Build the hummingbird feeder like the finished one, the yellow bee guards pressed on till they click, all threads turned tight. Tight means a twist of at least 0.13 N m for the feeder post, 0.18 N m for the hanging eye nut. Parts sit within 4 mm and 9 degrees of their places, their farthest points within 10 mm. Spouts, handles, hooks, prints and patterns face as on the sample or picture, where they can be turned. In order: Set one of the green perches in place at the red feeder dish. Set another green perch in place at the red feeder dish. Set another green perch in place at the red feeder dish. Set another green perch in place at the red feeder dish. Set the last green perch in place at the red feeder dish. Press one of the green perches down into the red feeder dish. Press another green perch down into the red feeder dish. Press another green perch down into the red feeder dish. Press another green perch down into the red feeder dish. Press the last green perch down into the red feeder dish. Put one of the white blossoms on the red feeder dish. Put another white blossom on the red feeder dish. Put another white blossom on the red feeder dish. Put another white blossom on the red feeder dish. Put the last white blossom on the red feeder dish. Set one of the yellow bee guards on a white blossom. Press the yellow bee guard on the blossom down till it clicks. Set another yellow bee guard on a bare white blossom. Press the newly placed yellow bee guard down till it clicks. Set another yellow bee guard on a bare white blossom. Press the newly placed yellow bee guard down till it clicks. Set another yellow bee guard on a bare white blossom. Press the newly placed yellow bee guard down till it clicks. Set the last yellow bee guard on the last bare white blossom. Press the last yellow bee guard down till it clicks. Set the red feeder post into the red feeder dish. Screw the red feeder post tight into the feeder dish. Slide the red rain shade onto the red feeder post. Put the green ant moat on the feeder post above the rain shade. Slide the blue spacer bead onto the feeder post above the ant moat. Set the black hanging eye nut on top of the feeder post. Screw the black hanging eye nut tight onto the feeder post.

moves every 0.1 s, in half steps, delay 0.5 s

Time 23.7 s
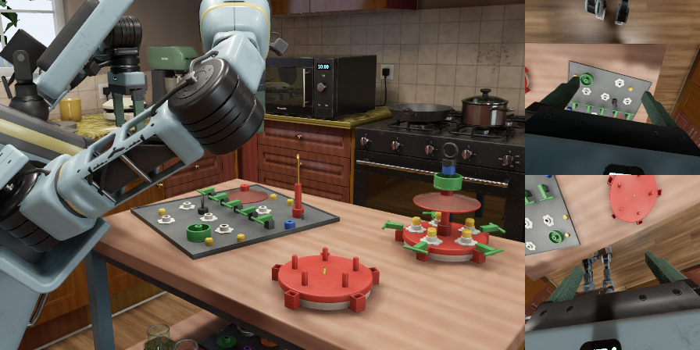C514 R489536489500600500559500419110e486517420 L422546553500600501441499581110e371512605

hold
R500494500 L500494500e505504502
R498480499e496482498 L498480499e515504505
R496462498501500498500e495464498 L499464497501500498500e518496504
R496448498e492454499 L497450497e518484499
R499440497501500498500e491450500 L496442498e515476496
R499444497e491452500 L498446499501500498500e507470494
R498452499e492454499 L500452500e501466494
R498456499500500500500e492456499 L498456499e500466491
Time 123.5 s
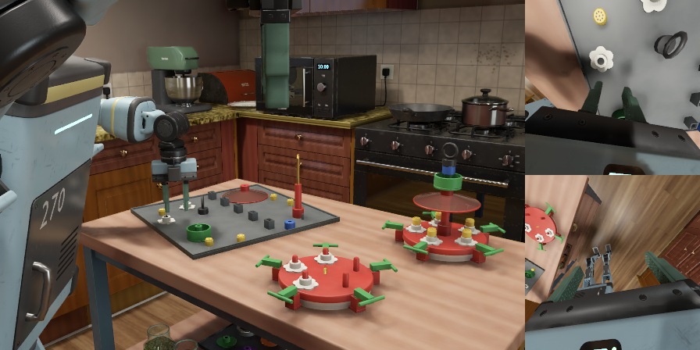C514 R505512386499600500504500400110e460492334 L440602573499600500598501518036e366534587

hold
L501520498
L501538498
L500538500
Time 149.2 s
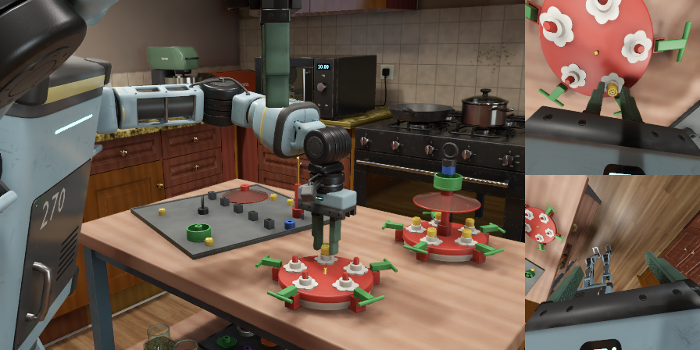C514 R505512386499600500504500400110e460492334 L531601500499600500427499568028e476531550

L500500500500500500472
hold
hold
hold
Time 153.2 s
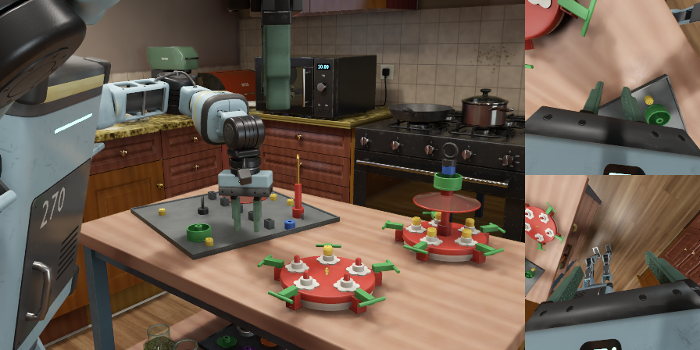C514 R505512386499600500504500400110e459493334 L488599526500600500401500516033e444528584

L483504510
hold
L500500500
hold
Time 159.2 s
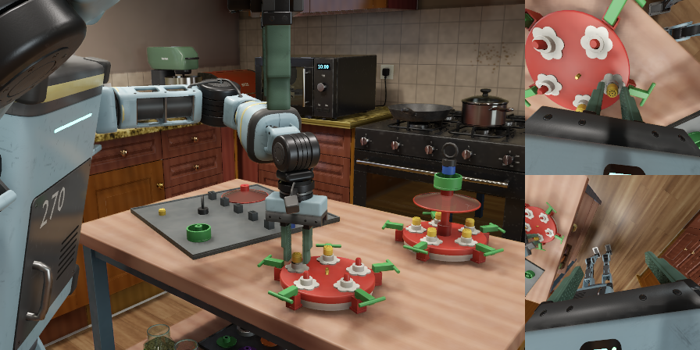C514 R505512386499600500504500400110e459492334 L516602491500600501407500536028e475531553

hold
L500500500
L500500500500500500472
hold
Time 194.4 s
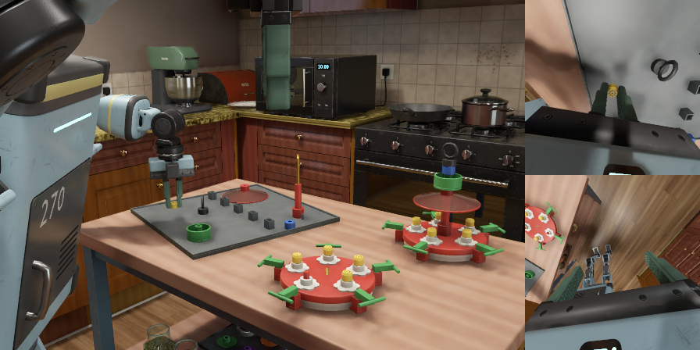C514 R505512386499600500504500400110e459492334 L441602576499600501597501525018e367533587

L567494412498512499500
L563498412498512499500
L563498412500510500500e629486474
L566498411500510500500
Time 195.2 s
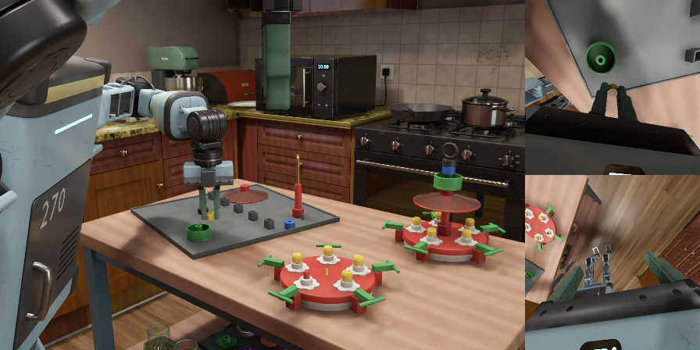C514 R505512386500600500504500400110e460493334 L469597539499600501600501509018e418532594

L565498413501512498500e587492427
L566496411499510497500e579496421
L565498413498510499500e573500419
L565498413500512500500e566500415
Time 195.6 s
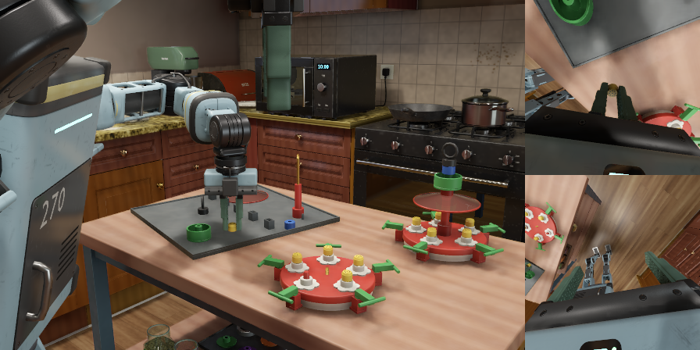C514 R505512386499600500504500400110e460493334 L484597520499600501600501500018e445529583

L564500415501512498500e558504412
L566498415499512497500e548502410
L559504421500510500500
L546502440501508498500
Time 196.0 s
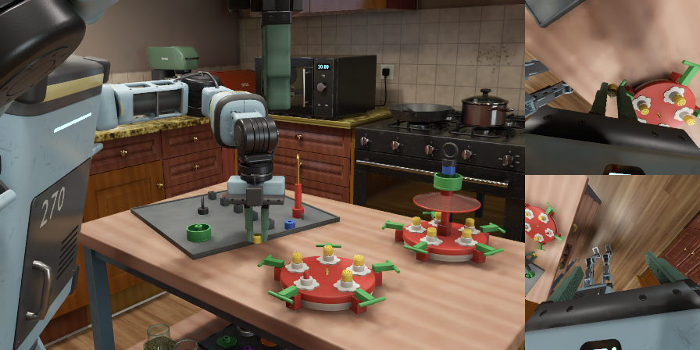C514 R505512386500600500504500400110e459492334 L498596501499600501600501492018e464528567

L530502461
L514500482498502499500
L504500495
hold
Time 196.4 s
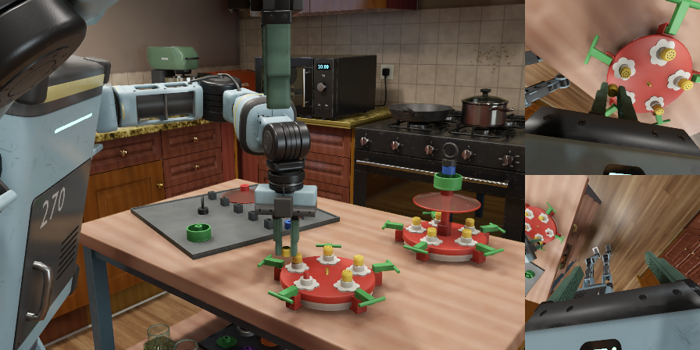C514 R505512386499600500504500400110e459492334 L512596482499600501599501483018e477529548

hold
L499508502
L499512502
L499514502
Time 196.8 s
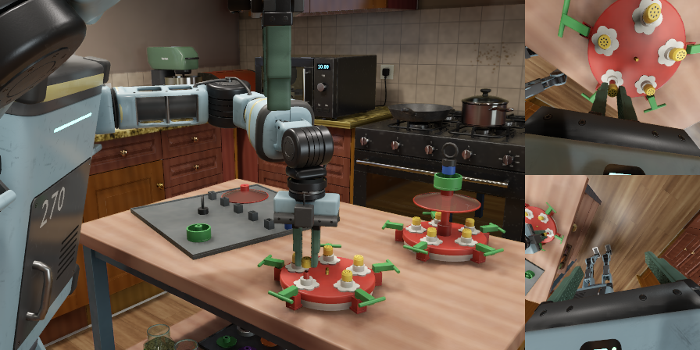C514 R505512386499600500504500400110e459492334 L519596472499600501598501479018e482530537

L500514500
L500516500
L500516500
L500512500
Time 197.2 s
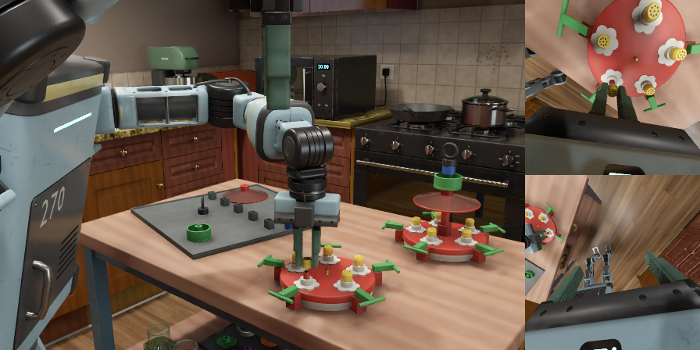C514 R505512386499600500504500400110e459492334 L520597473499600501598501479018e481530537

L500508500
L500504500
hold
hold
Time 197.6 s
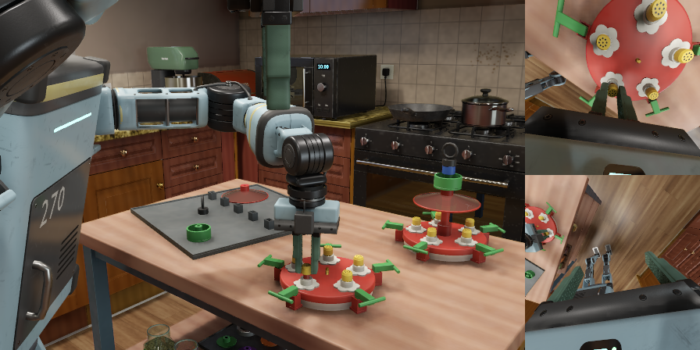C514 R505512386499600500504500400110e459492334 L519600473499600501598501479018e482532537

L500502500500500500510
hold
hold
L500500500
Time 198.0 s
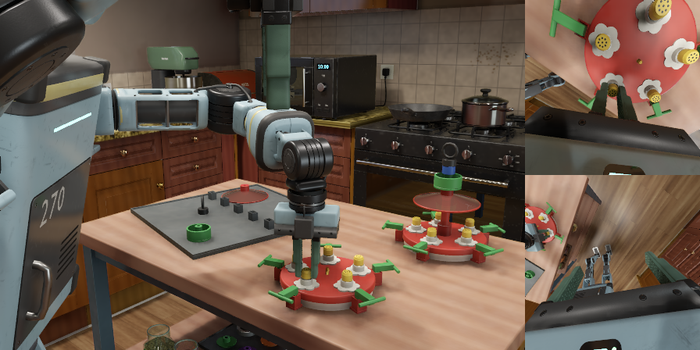C514 R505512386500600500504500400110e459492334 L519601473499600501598501479018e482533537

L500494500
L500484500
L500478500
L500480500
L500488500
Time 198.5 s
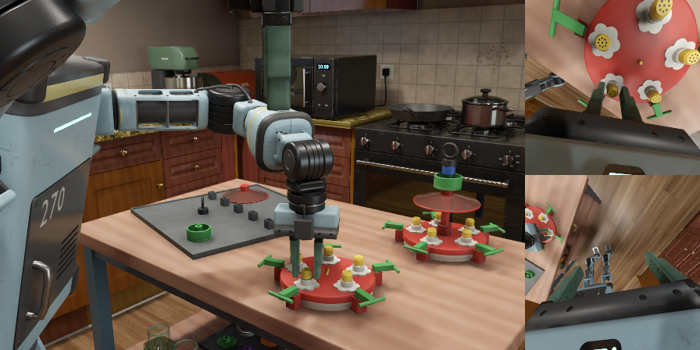C514 R505512386499600500504500400110e459492334 L519602473499600501598501479028e482533537

hold
hold
L500500500501500498472
hold
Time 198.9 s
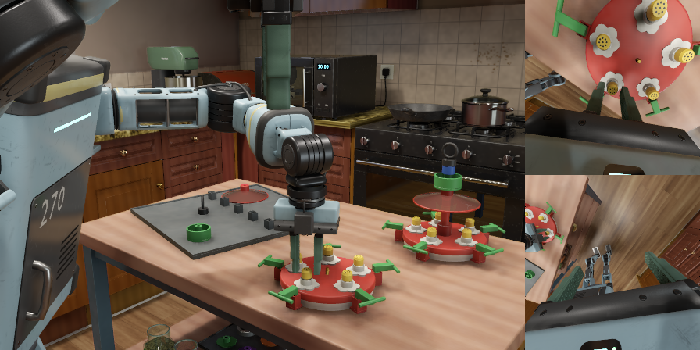C514 R505512386500600500504500400110e459492334 L519599473499600501598501479028e481532537

hold
hold
hold
hold
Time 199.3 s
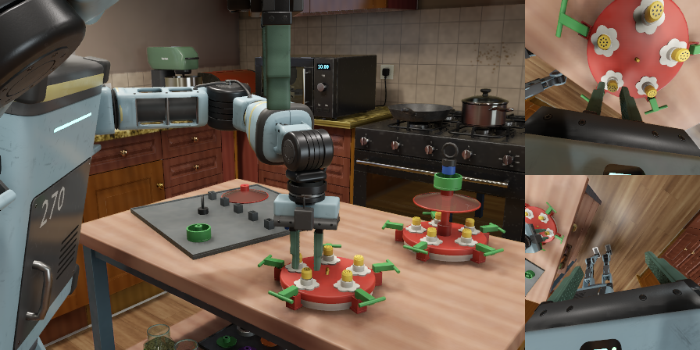C514 R505512386499600500504500400110e459492334 L519598473499600501598501479028e481531538

hold
L500502500
L501506498
L501510498
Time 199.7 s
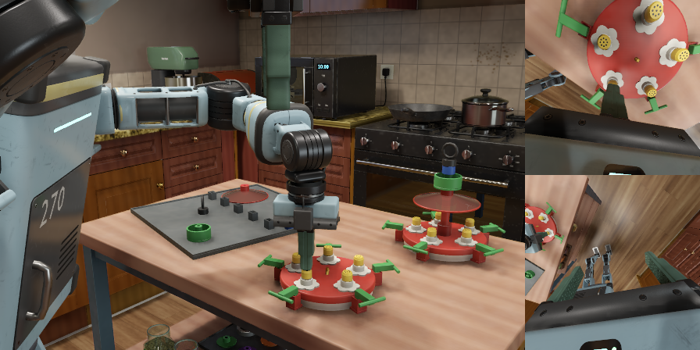C514 R505512386499600500504500400110e459492334 L519598473500600501598500479000e481531538

L500508500
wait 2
L500516500
L499522502
L499526502
L499530502e503508497
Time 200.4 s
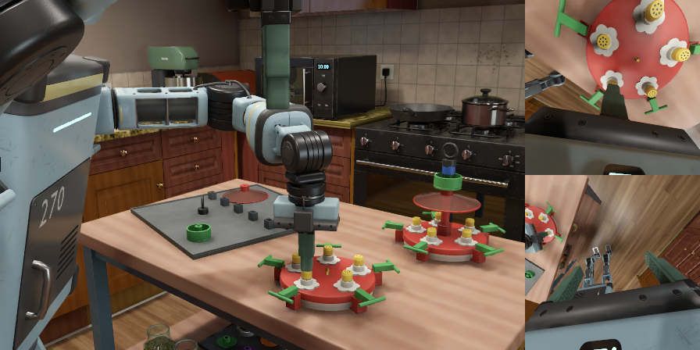C514 R505512386500600500504500400110e459492334 L519598473500600501598500479000e481531537

hold
hold
hold
hold
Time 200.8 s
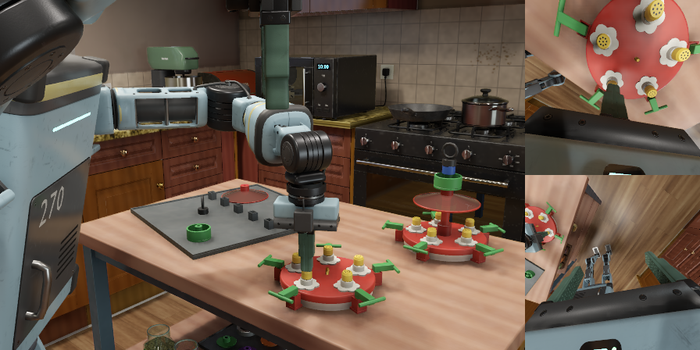C514 R505512386500600500504500400110e459492334 L519598472501600501598500479000e481532537

L500522500
L500514500
L500508500
L500500500
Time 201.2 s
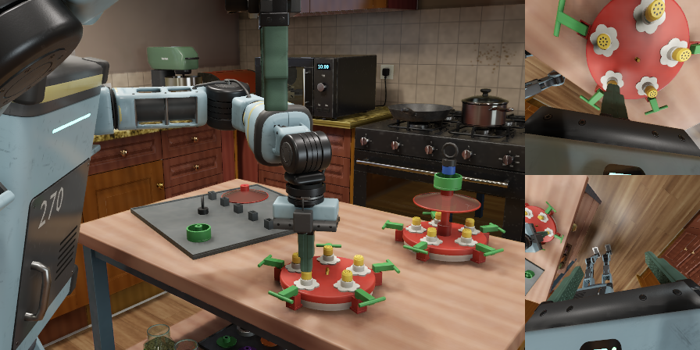C514 R505512386499600500504500400110e460493334 L519598472501600501598500479000e482531537

L501488503
L501474507500498500500
L499462526500492500500
L500458550500484500500
L502462580499474502500
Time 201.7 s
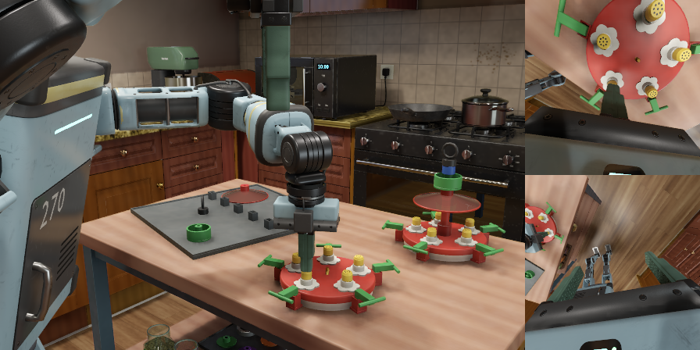C514 R505512386499600500504500400110e460493334 L519598472500600501598500479000e482531537

L503470597499468502500e464480572
L503476606500466500500e459482574
L503476606500464500500e456486570
L502478606499464502500e456492566
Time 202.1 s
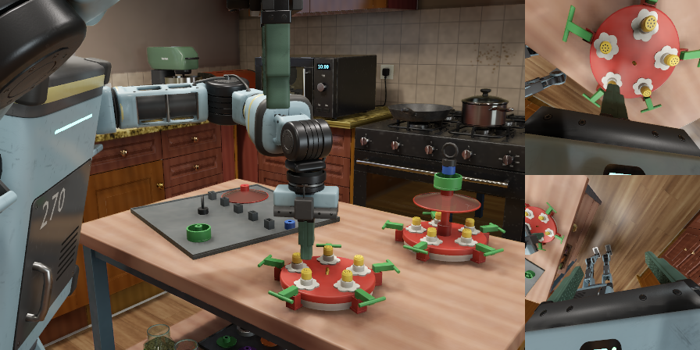C514 R505512386500600500504500400110e459493334 L519592476500600501599500483000e481529540

L502476604500466500520e454490560
L503478606500466500500e454492554
L503476606500464500500
L503476606502464501500
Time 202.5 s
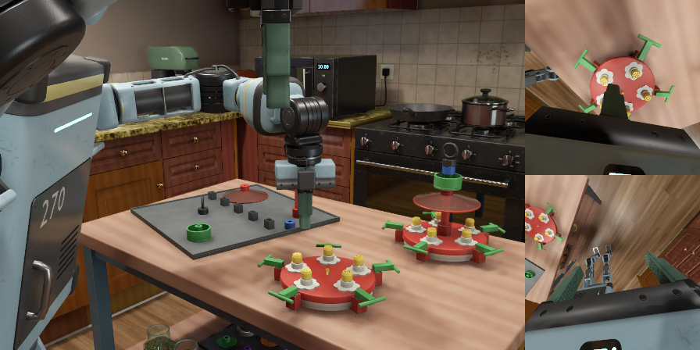C514 R505512386500600500504500400110e459492334 L520586497500600501600500507000e474524554

L503476606502464501500
L504474605500464500500
L503476606500466500500e461492529
L503476606500466500500e468490523
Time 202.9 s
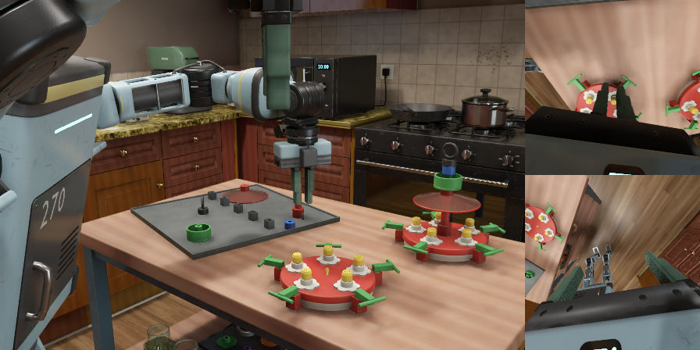C514 R505512386500600500504500400110e459493334 L520580520500600500594500533020e463522568

L503476606502466501500e470492519
L503478606502464501500
L503474606500464500500
L502482604500466500500
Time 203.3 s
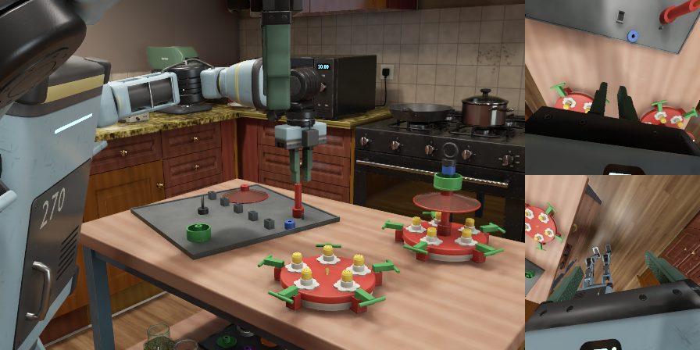C514 R505512386500600500504500400110e459493334 L521575543500600500582500557020e454522577

L503488597502468501500
L503494573502476501500
L501500546502484501500
L501502522
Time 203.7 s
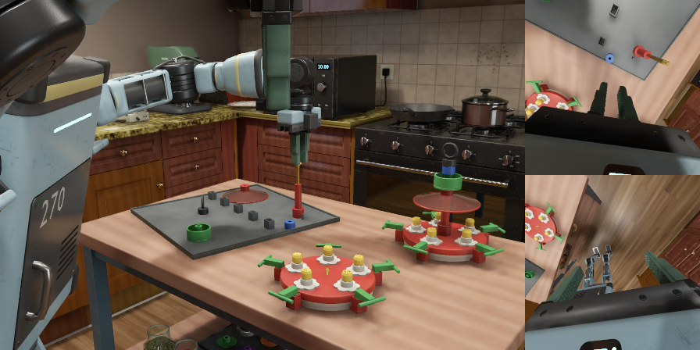C514 R505512386500600500504500400110e459492334 L521569565499600500565501576020e447521581

hold
L500500500501500498500
hold
hold
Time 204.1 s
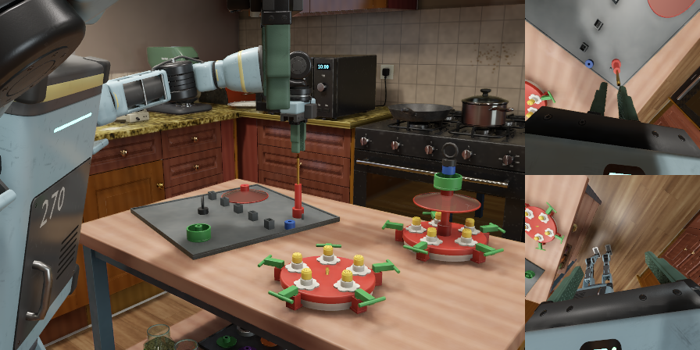C514 R505512386500600500504500400110e459492334 L521567584499600499547501588020e446521582

L501520498
L500544500e501506503
L500562500
L500566500
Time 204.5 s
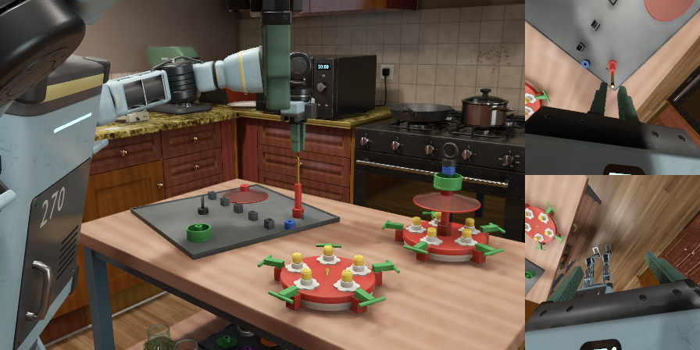C514 R505512386499600500504500400110e459492334 L521567585499600500546501589020e446521582

L499564502
L499556502
L500542500
L500528500
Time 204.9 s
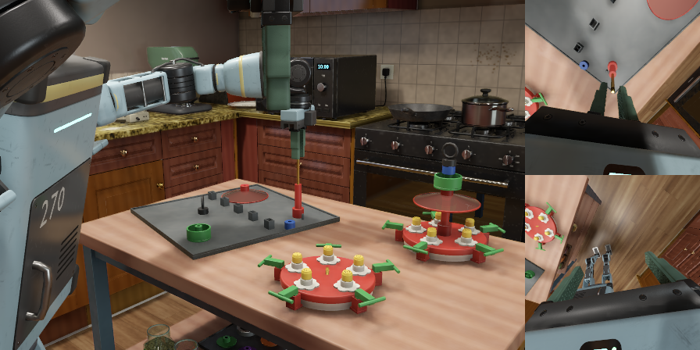C514 R505512386499600500504500400110e459492334 L521573585499600500546500589020e445522583

L500516500
L500508500
L500504500
hold
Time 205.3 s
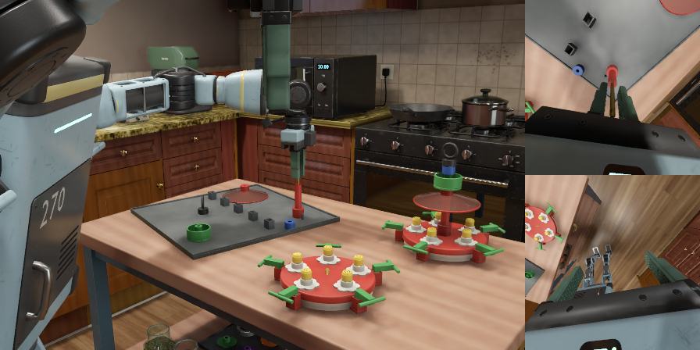C514 R505512386500600500504500400110e459492334 L521586585499600500546500589020e445526583

L500500500500500500480
hold
hold
hold
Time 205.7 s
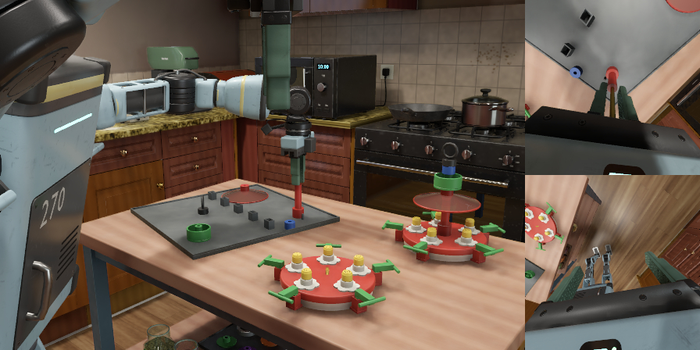C514 R505512386500600500504500400110e459492334 L521589585499600500546500589020e445528583

hold
hold
L500488500
L500470500
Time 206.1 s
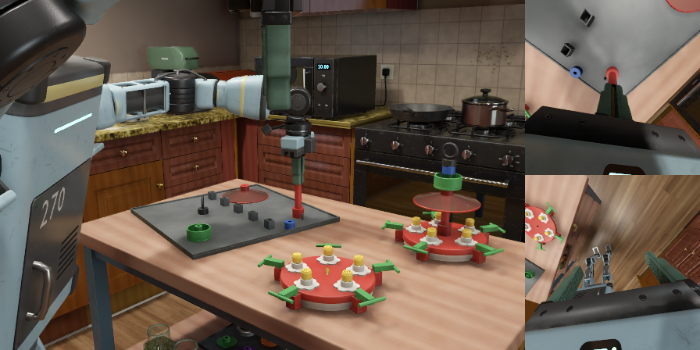C514 R505512386499600500504500400110e459492334 L521589585499600500546500589006e445528583

L501446498
L501432492500498500500
L501436472500490500500
L504452447499482502500e508476492
L506474422499474502500e516484489
L510490404500468500500e519490487
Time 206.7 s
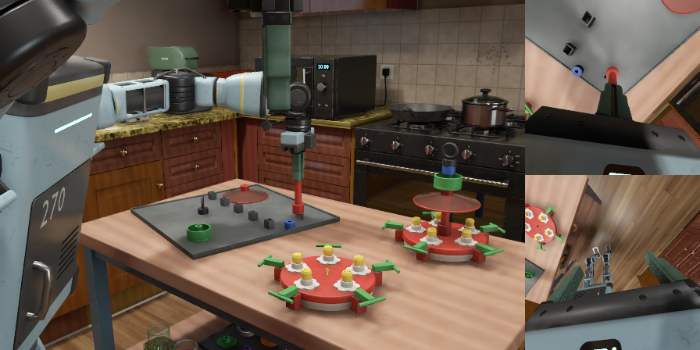C514 R505512386499600500504500400110e459492334 L521585586499600500546500589006e445527583

L507498394500464500500e525490483
L508496392500462500500
L508498392500462500500
L508498392498464499500
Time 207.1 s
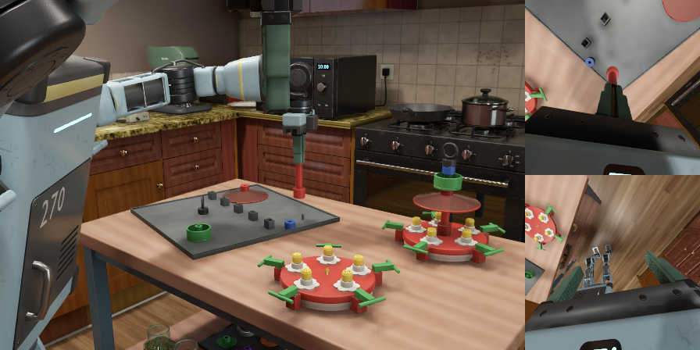C514 R505512386499600500504500400110e459492334 L522573578499600500537500593006e446523582

L508498392498464499500
L508498392499462502500e542488459
L508498392500462500500e544484454
L508496392500462500500e543488451
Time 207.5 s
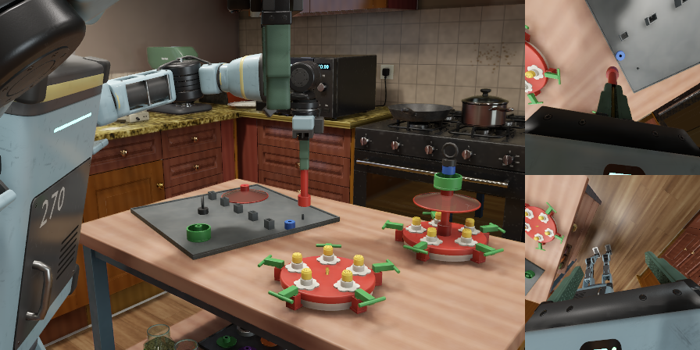C514 R505512386499600500504500400110e459492334 L524572555499600501511499599006e451520579

L507498394500462500500e545492448
L507498394498464499500e545492443
L507500394498464499500e543492438
L507502394500462500500e541494431
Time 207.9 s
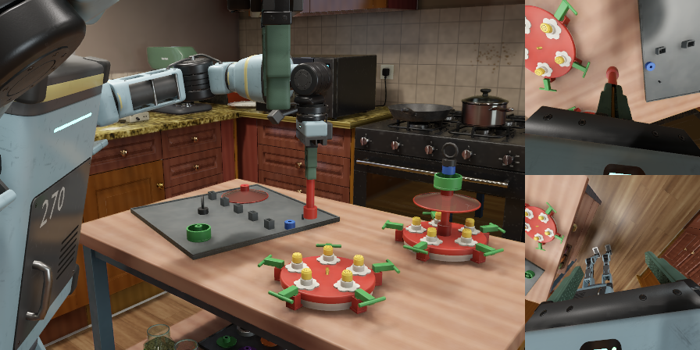C514 R505512386499600500504500400110e459492334 L526572532499600501484499599006e459519571

L508508398500464500500e540498428
L507512405500468500500e534500432
L505512428500474500500
L503506453500482500500
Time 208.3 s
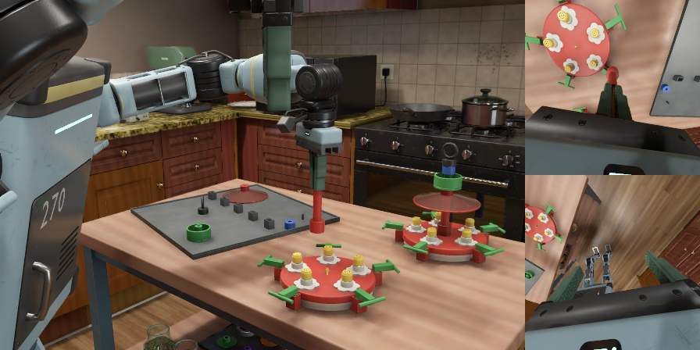C514 R505512386499600500504500400110e460493334 L528572509499600501458499591006e469517560

L503502479
L501500494
L500500500
hold
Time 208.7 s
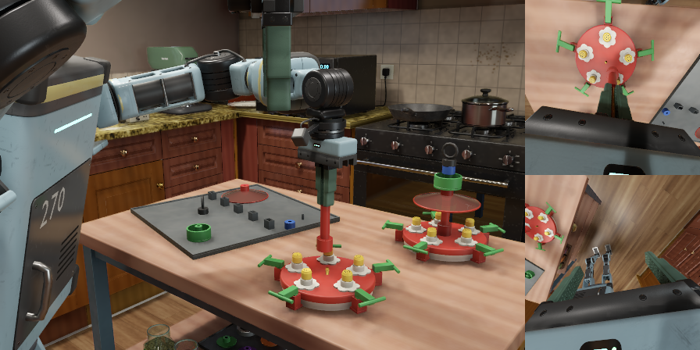C514 R505512386499600500504500400110e460493334 L529573488499600501436498577006e477516545

L500502500
L500512500
L500522500
L499522502
L500516500
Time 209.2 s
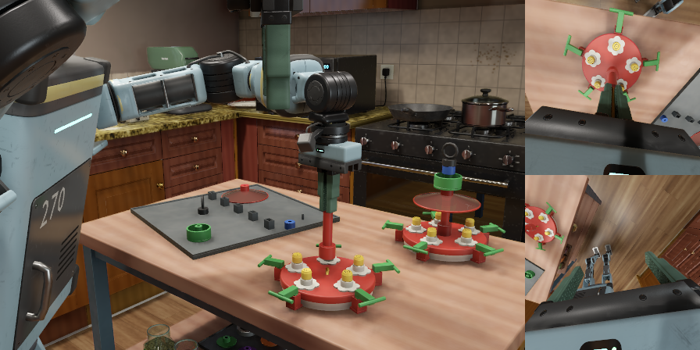C514 R505512386499600500504500400110e459492334 L530574484499600501432498573006e480517540

L500512500498500499500
L500510500
L500510500
L500510500
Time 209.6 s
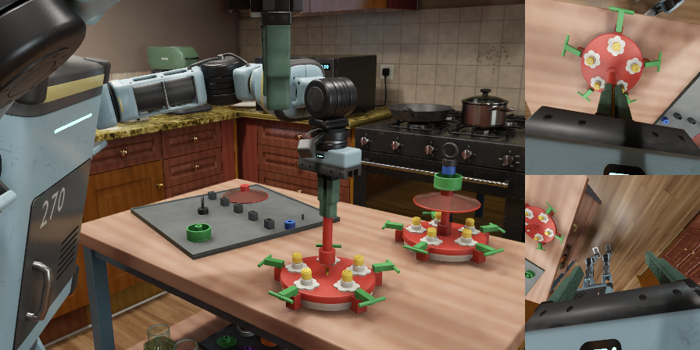C514 R505512386499600500504500400110e459493334 L530577484498600501432498573006e480518540

L500510500
L500510500
L500510500
L500508500
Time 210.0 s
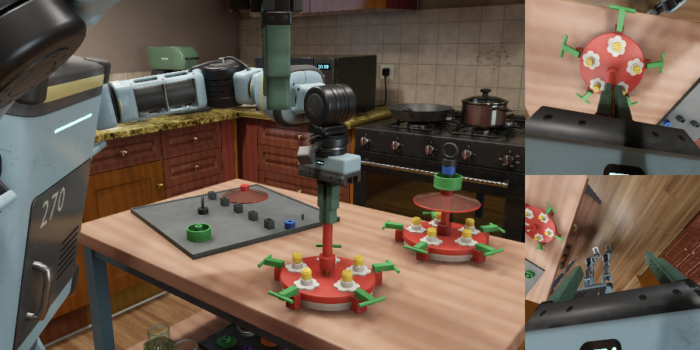C514 R505512386499600500504500400110e459493334 L530580484499600501432499573006e480520541

hold
L500506500
hold
hold
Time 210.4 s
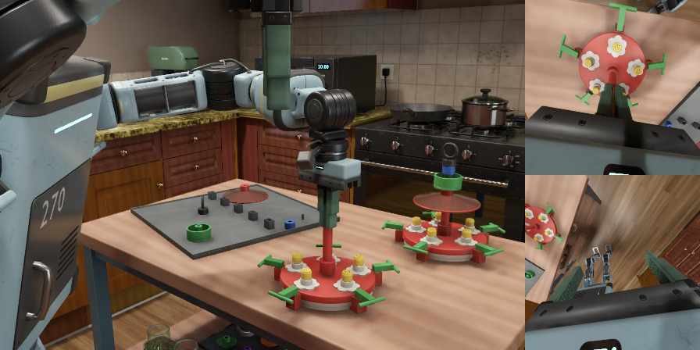C514 R505512386499600500504500400110e459493334 L530582484499600501432499573006e480521541

L500506500500532500500
L500504500500568500500e501502498
L502504501500592500500
L500504500500604500500
L500504500500608500500e503504499
L500504500500608500500
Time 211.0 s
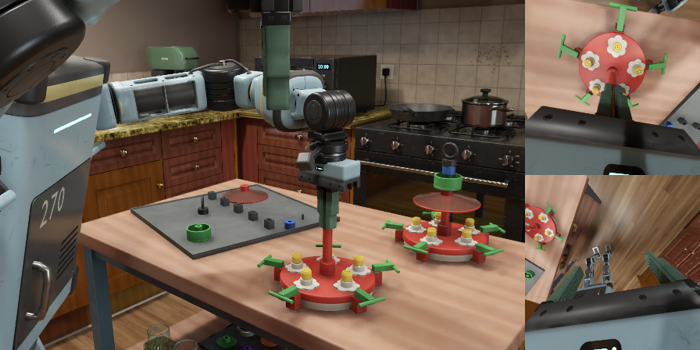C514 R505512386499600500504500400110e459493334 L530582484499600501432499573006e480521541

L500504500500610500500
L502504501500610500500e501506498
L502504501500610500500
L500504500500608500500
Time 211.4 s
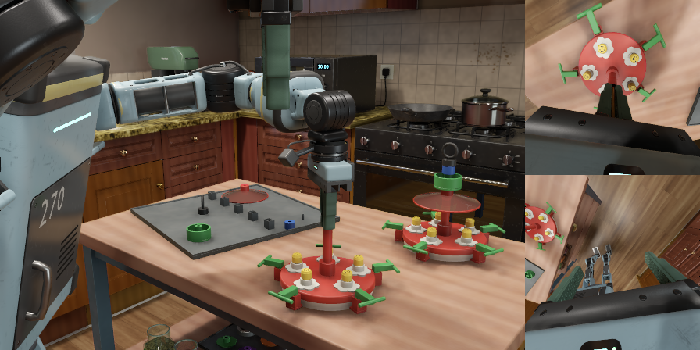C514 R505512386499600500504500400110e459492334 L530582484499600501487499599006e480522541

L500504500500608500500e502504501
L500504500500610500500
L500504500500610500500
L500504500500608500500e500504500
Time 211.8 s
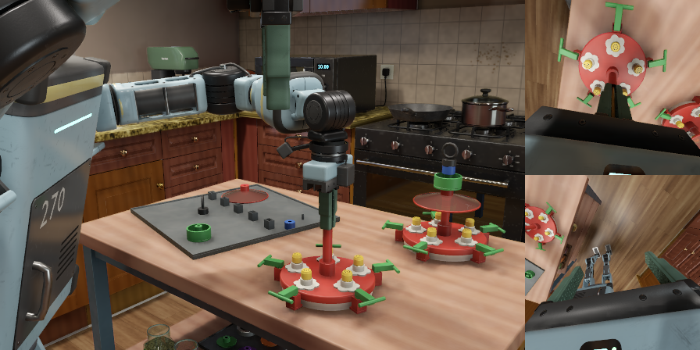C514 R505512386499600500504500400110e459492334 L530582484499600501562500578006e480523541

L500504500500608500500
L500504500500610500500
L500504500500608500500e500504500
L500504500500608500500
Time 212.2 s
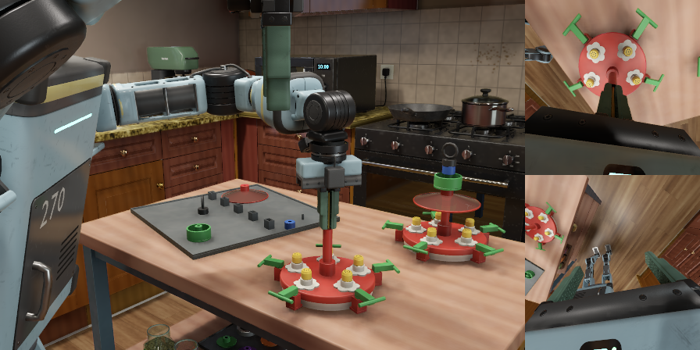C514 R505512386499600500504500400110e460493334 L530582484499600501599501510006e480524541

L500504500500610500500
L500504500500610500500e500504500
L500504500500610500500
L500504500500606500500
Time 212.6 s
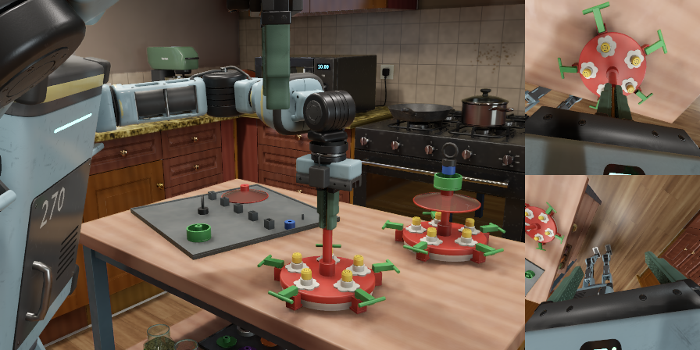C514 R505512386500600500504500400110e459493334 L530582484499600501576501435006e480525541

L500504500500598500500e500502500
L500502500500582500500
L500502500500550500500
hold
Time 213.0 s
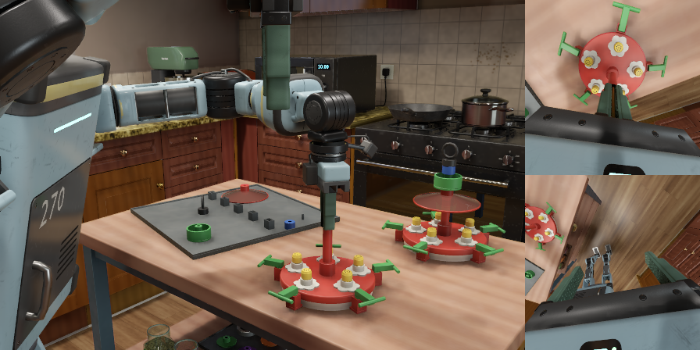C514 R505512386499600500504500400110e459492334 L530582484499600501506501400006e480526541

hold
hold
L500502500500500500510
L500502500500500500508
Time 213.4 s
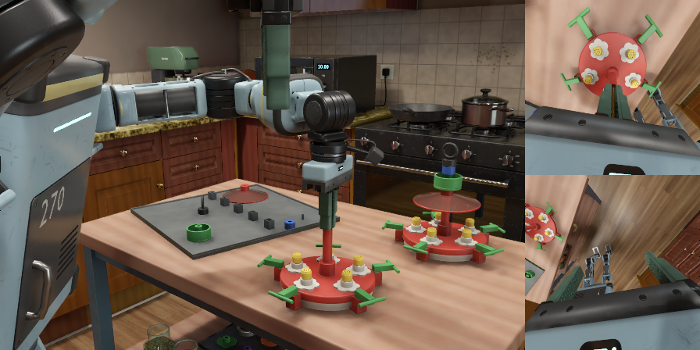C514 R505512386500600500504500400110e459492334 L530582484499600501440500420006e480526541

hold
L502498501
L500498500500482500500
L500498500500450500500
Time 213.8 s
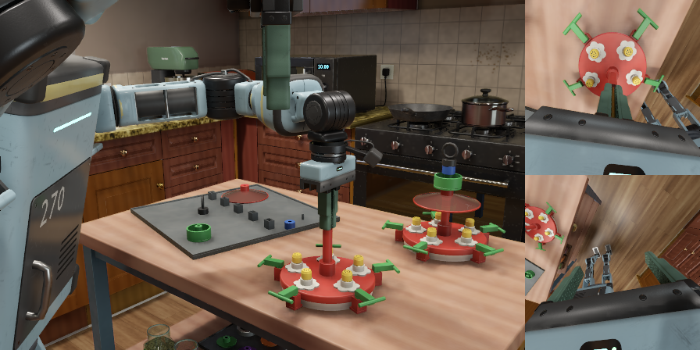C514 R505512386499600500504500400110e459492334 L530582484499600501434500425006e480526541

L500500500500420500500e501494498
L500500500500402500500
L501500498500396500500
L500502500500392500500e501496498
